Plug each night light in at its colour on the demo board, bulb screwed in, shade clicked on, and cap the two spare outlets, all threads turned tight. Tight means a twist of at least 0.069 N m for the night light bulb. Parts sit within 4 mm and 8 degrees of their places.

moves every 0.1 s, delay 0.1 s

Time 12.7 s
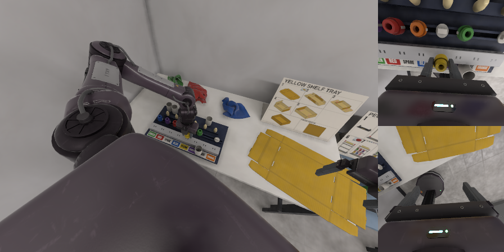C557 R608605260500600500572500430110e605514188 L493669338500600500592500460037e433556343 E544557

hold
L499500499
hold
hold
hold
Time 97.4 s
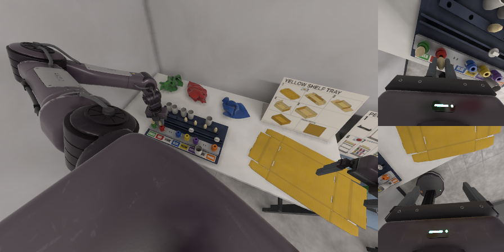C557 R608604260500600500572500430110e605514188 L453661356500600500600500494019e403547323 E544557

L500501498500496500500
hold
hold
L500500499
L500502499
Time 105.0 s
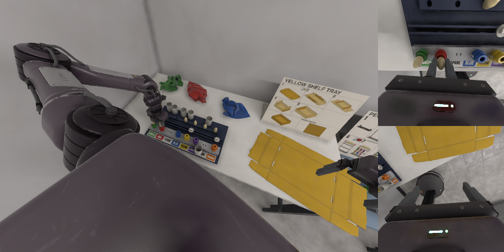C557 R608604260500600500572500430110e605514188 L453664356500600499585500447019e404548324 E544557

L500500499501555500500
L500500499500558500500
L500500499500558500500
L500500499500558500500
L500500498500558500500
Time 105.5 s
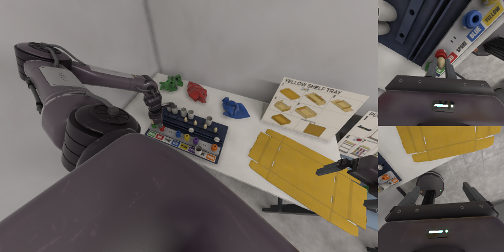C557 R608604260500600500572500430110e605514188 L453664356500600500495500400019e404548324 E544557

L500500498500557500500
L500500498500557499500
L500500498500558499500
L500500498500558500500
L500500498500558500500
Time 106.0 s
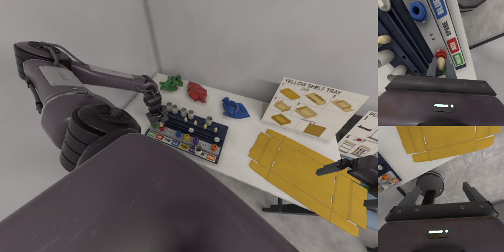C557 R608604260500600500572500430110e605514188 L453664356500600500408500460019e404548324 E544557

L500499498500558500500
L500499498500558500500
L500499498500558500500
L500499498500558500500
L500499498500557500500e499505501
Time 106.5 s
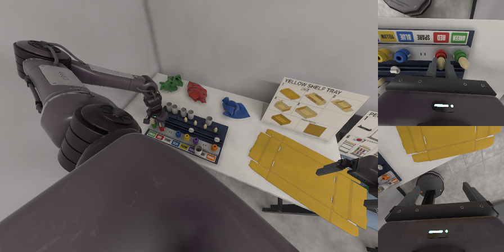C557 R608604260500600500572500430110e605514188 L453664356500600500423500564019e404547324 E544557

L500500498500557500500
L500500499499558500500
L500500499499557500500
L500499498500548500500
L500499498500538500500
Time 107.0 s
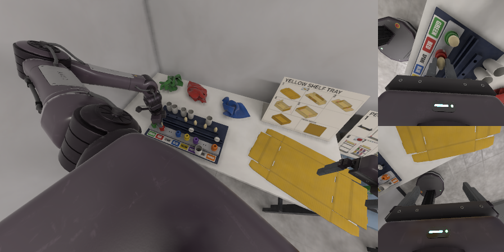C557 R608603260500600500572500430110e605514188 L453664356500600500512500599019e404547324 E544557

L500499499500522500500
hold
hold
hold
L500499498500500500512
hold
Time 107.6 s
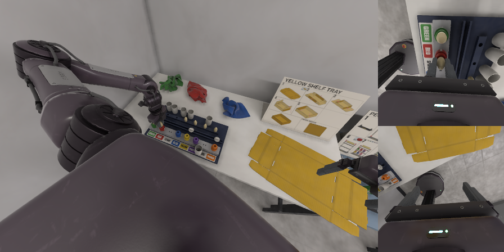C557 R608603260500600500572500430110e605514188 L453664356500600500546500589019e404547324 E544557

hold
hold
L500499499500496500500
L500499499500475500500
L500499499500453500500
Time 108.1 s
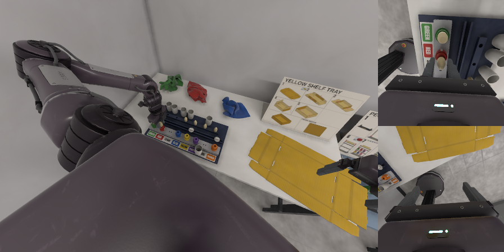C557 R608603260500600500572500430110e605514188 L453664356500600500539500592031e404547324 E544557

L500499499500444500500
L499499499501443500500
L499499499500443501500
L500499498500442500500
L501499499501442500500
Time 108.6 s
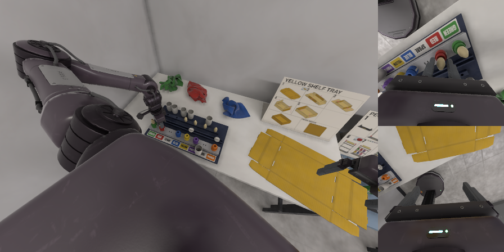C557 R608603260500600500572500430110e605514188 L453664356500600500430500571031e404547324 E544557

L500500499500442500500
L500500499500442500500
L500499498500442500500
L500499498500442500500
L500499499500443500500
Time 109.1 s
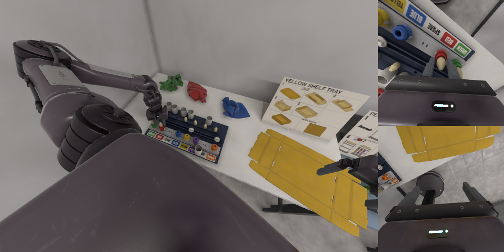C557 R608603260500600500572500430110e605514188 L453664356500600500405500469031e404547324 E544557

L500499499500443500500
L500499498500442500500
L500499498500442500500
L499499499500442500500
L499499499500442500500
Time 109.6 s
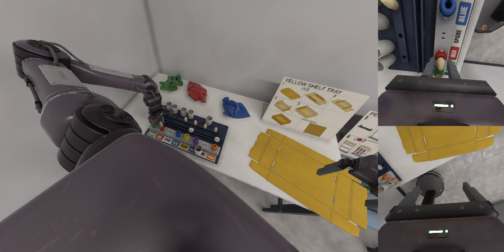C557 R608603260500600500572500430110e605514188 L453664356500600500485500401031e404547324 E544557

L500499499500442500500
Re501500502 L500499499500443500500e500506500
L500499499500444500500
L501498499500451500500
L499500497499462500469
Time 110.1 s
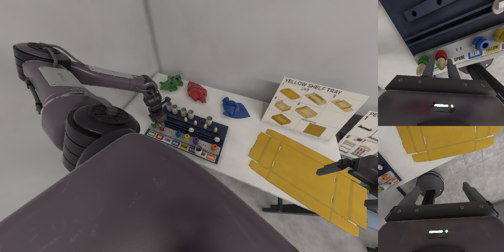C557 R608604260500600500572500430110e605514188 L453664356500600500573500432031e404548324 E544557

L501499498500479500500
L501499499500493500500
L500499499
hold
hold
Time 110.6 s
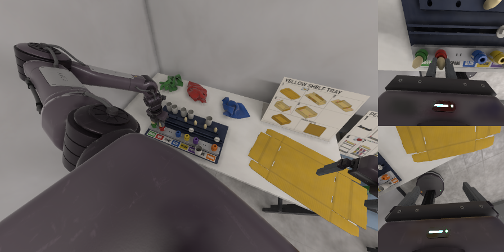C557 R608604260500600500572500430110e605514188 L453664356500600500589500454020e404548324 E544557

L500499499500504500500
L500499499500525500500
L500499499501547500500
L500499499501556500500
L500499499500557500500
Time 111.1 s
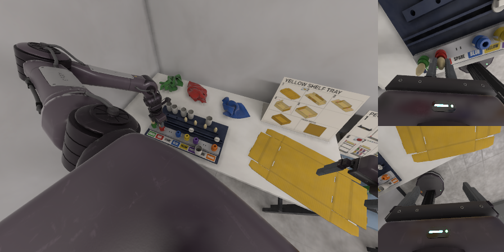C557 R608604260500600500572500430110e605514188 L453664356500600500548500412019e404548324 E544557

L500499499500557500500
L500499499501558500500
L500499499501558500500
L500499499500558500500
L500499499500558500500
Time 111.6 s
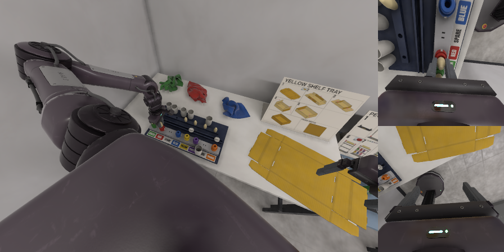C557 R608604260500600500572500430110e605514188 L453664356500600500443499418019e404548325 E544557

L500499498500557499500
L500499498500558499500
L500499498500558500500
L500499498500558500500
L500499498500558500500
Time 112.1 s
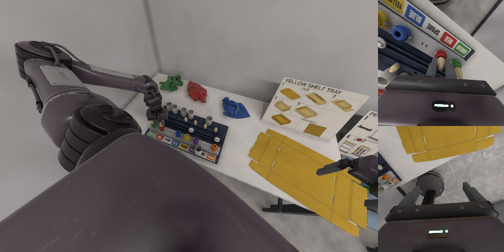C557 R608604260500600500572500430110e605514188 L453664356500600500401500514019e405548325 E544557

L500499498500557500500
L500499498500557500500
L500499498500558500500
L500499498499558500500
Re501500502 L500499498499558500500e500505500
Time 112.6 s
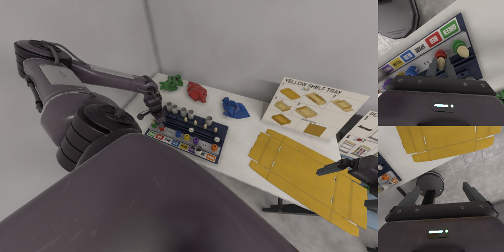C557 R608604260500600500572500430110e605514188 L453664356500600501458499591019e405547325 E544557

L500499498500556500500
L500499498500549500500
L500499498500538500500
L500499498500521500500
L500499498499507500500
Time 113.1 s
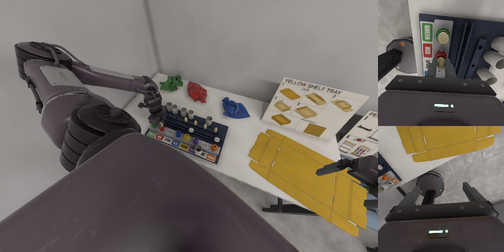C557 R608604260500600500572500430110e605515188 L453665356500600501544499590019e404548324 E544557

hold
hold
L500499498500500500512
hold
hold
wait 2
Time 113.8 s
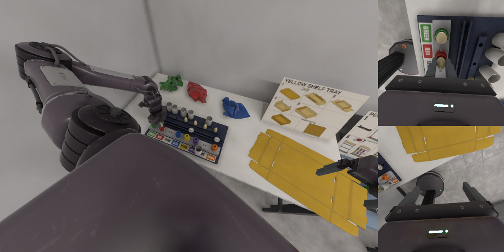C557 R608604260500600500572500430110e605515188 L453665356500600500546500589032e404548324 E544557

hold
L500499500500496500500
L500499499500475500500
L500499499500453500500
L500499499500444500500
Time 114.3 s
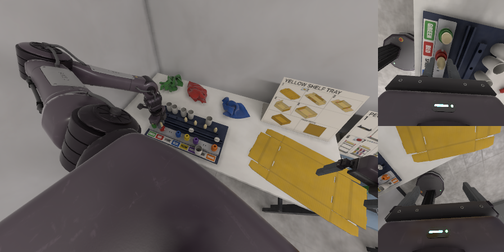C557 R608604260500600500572500430110e605515188 L453665356500600500510500599031e404548325 E544557

L500499499500443500500
L500499499501443500500
L499499499501442501500
L499499498500442500500
L500499498500442500500
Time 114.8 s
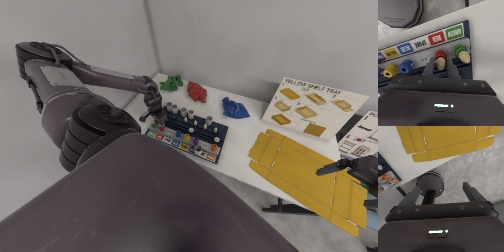C557 R608604260500600500572500430110e605515188 L453665356500600500422500563031e404548325 E544557

L500499499500442500500
L500499499500443500500
L500499499500443500500
L500499498500442500500
L500499498500442500500
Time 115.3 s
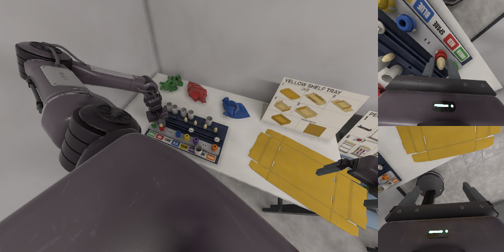C557 R608604260500600500572500430110e605515188 L453665356500600500414500449031e404548325 E544557

L500499499500442500500
L500499499500442500500
L500499499500443500500
L500499499500443500500
L500499499500442500500
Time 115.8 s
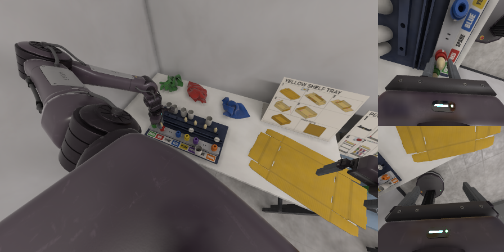C557 R608604260500600500572500430110e605515188 L453665356500600500507500400031e404548325 E544557

Re500500503 L500499498500442500500e500505500
L500499498500444500500
L501499499500452500500
L499500498500462500468
L500499499500478500500
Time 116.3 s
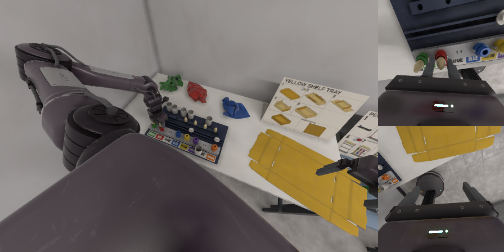C557 R608604260500600500572500430110e605515188 L453665356500600500582500443031e404549324 E544557

hold
hold
hold
L500499499500500500500
L500499499500504500500
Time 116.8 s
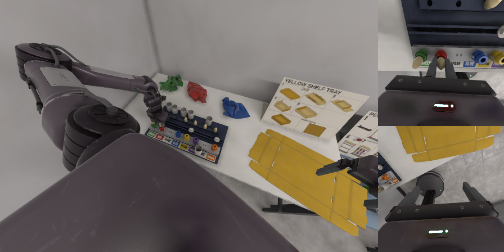C557 R608604260500600500572500430110e605515188 L453665356500600500589500454019e404549324 E544557

L500499499500525500500
L500499499500546500500
L500499498500555500500
L500499498501558500500
L500499498500558500500
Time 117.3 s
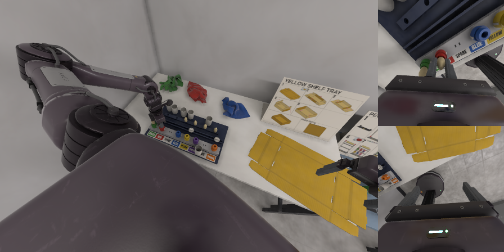C557 R608604260500600500572500430110e605515188 L453665356500600500539500408019e404549324 E544557

L500499499500558500500
L500499498500558500500
L500499498500558500500
L500499498500558500500
L500499498500557500500
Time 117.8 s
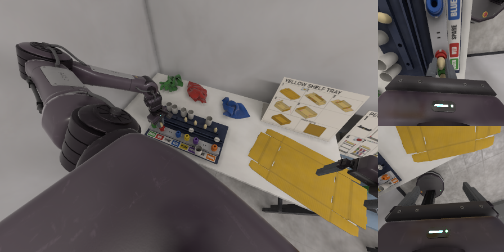C557 R608604260500600500572500430110e605515188 L453665356500600500434500425019e404548324 E544557

L500499498500557500500
L500499498500558500500
L500499498500558500500
L500499498500558500500
L500499498500558500500
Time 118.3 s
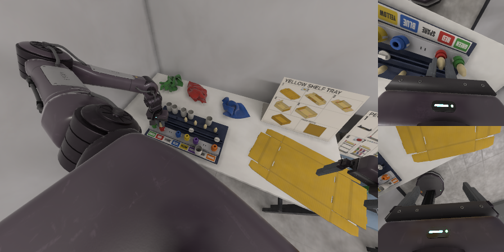C557 R608604260500600500572500430110e605515188 L453665356500600500403500525019e405548325 E544557

L500499498500558500500
L500499498500558500500
Re500499502 L500499499499557500500e500505500
L500499499499558500500
L500499498500557500500
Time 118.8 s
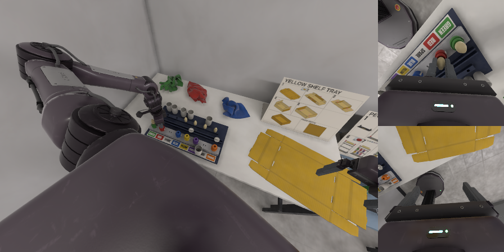C557 R608604260500600500572500430110e605515188 L453665356500600500479500598019e404548325 E544557

L499499498500549500500
L500499499500538500500
L500499498500522500500
hold
hold
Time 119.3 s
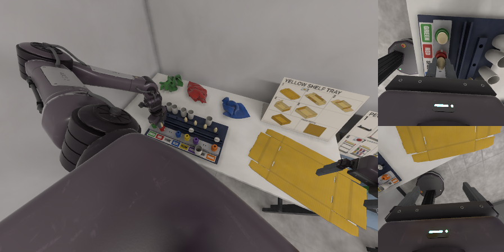C557 R608604260500600500572500430110e605515188 L453665356500600500545500589019e404548325 E544557

hold
L500499498500501500514
hold
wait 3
L500499499500501500500
hold
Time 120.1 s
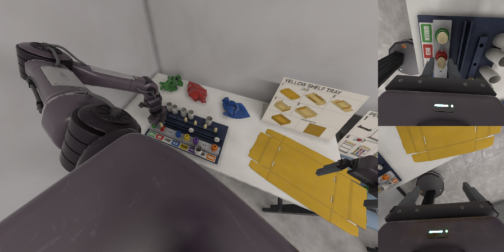C557 R608604260500600500572500430110e605515188 L453665356500600500546500589033e404548325 E544557

hold
L500495499500497500500
L500489499500492500500
L500481499500485500500
L502475499500479500500
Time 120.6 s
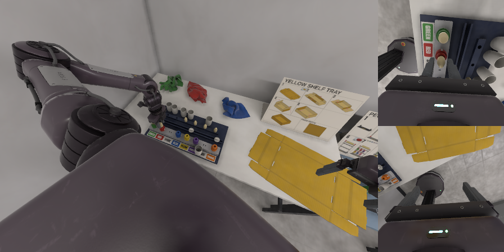C557 R608604260500600500572500430110e605515188 L453661356500600500534500594033e403546323 E544557

L508476503500471500500
L517481507500464500500
L528488513500458500500
L537494517500455500500
L543498520500454500500
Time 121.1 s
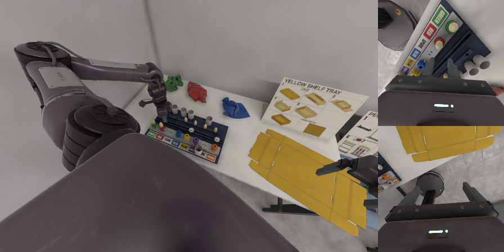C557 R608604260500600500572500430110e605515188 L465652362500600500465500594033e408551328 E544557

L544500521500453501500
L543505519500453501500e538526524
L541511517501453500500
L533517514501456500500
L522522509500461500500
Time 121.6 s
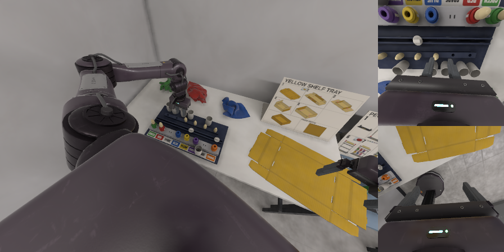C557 R608604260500600500572500430110e605514188 L486656371500600500408500539033e423563337 E544557

L512520505501468500500
L505516502501475500500
L501511500501483500500
L500506499501490500500
L499502498500495500500
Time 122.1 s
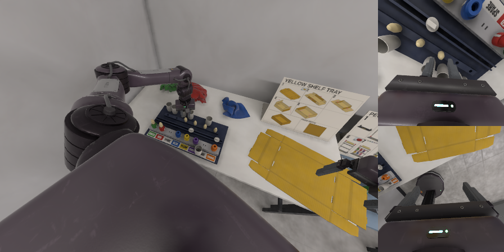C557 R608604259500600500572500430110e605514187 L491666374500600500400500491033e431570339 E544557

hold
hold
L500505499
L500512499
L500519498
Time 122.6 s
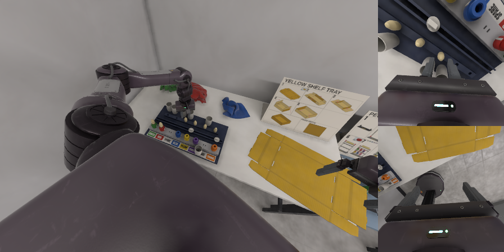C557 R608604260500600500572500430110e605514188 L491668374500600500401500488033e431571339 E544557

L500523499
L499520499
L500512499
L500505499
hold
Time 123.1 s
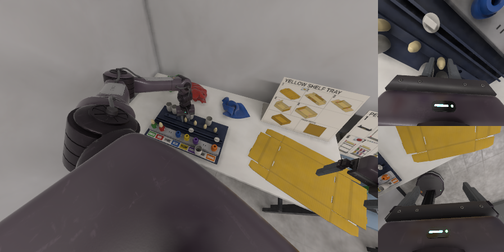C557 R608604260500600500572500430110e605514187 L491678374500600499401500488033e434575339 E544557

hold
L500499498500500500467
hold
hold
hold
hold
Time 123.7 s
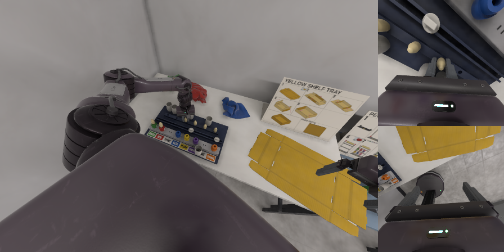C557 R608604260500600500572500430110e605514187 L491678374500600499401500488020e435575339 E544557

hold
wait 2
L499494499501493500500
L499487499501483500500
L499477499500469500500
L500469499500456500500
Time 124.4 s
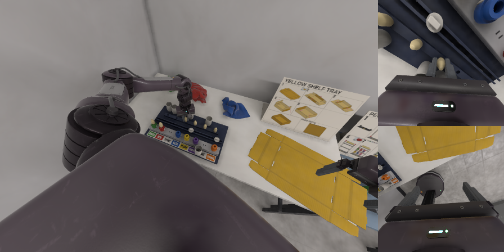C557 R608604260500600500572500430110e605514187 L491674374500600500405500470019e432574339 E544557

L499466496500448500500
L497468491499446500500
L493476481499446500500e487490497
L489485470500445500500e481488494
L486492461500446500500
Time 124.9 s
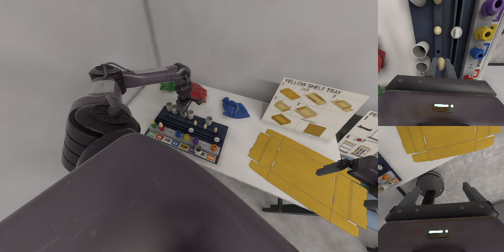C557 R608604260500600500572500430110e605515187 L489659368500600500473500404019e424568336 E544557

L484497456499447500500
L484500458499447500500
L487501463500446500500
L491504473500446500500
L494508483499449500500
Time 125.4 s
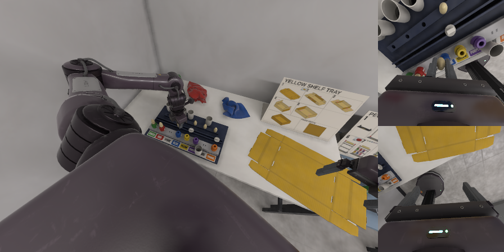C557 R608604260500600500572500430110e605515188 L482658349500600501561501420019e415562332 E544557

L497508491500462499500
L499506497500476499500
L499503499500488500500
L500500499
hold
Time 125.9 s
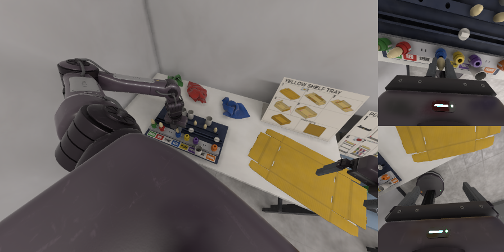C557 R608604260500600500572500430110e605515188 L480662344500600500596500471019e413562331 E544557

hold
L500501499
L500503499
L499504499
L499503499
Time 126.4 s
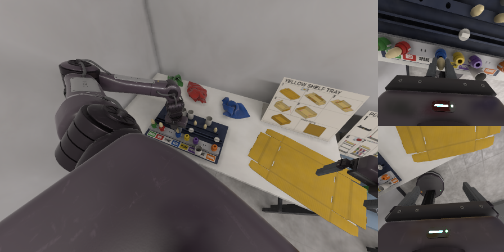C557 R608604260500600500572500430110e605515188 L480663344500600500596500470019e414563331 E544557

L500502498
L500502498500504500500
L500501498500525500500
L500501498500546500500
L500501498500556500500
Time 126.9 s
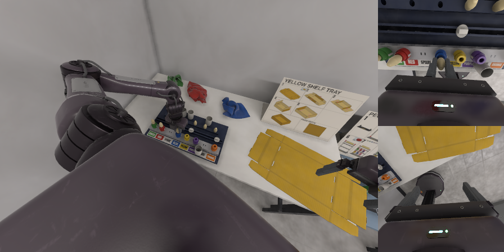C557 R608604260500600500572500430110e605515188 L480664344500600500585500447019e414563332 E544557

L499501498499558500500
L499501498499558500500
L499501498500559500500
L499501498500559500500
L500501498500559500500
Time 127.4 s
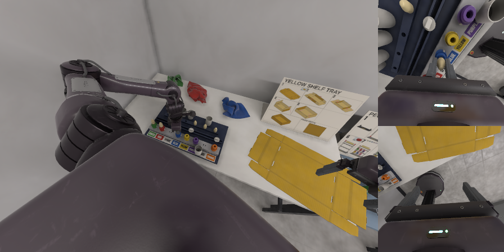C557 R608604260500600500572500430110e605515188 L480664344500600500480500402019e414563332 E544557

L500501498500558500500
L499501499500558500500
L499501499500558500500e503497503
L499501499500559500500
L500501499500559500500
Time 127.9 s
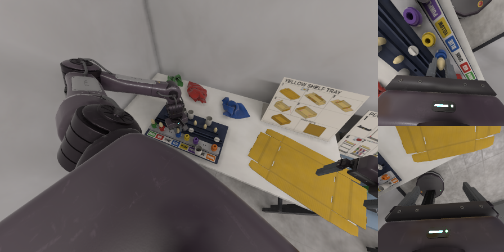C557 R608604260500600500572500430110e605514188 L480664344500600500407500463019e414562332 E544557

L500501499500558500500
L500501499500558499500
L500501499500558499500
L500501499500558499500
L500501499500559500500
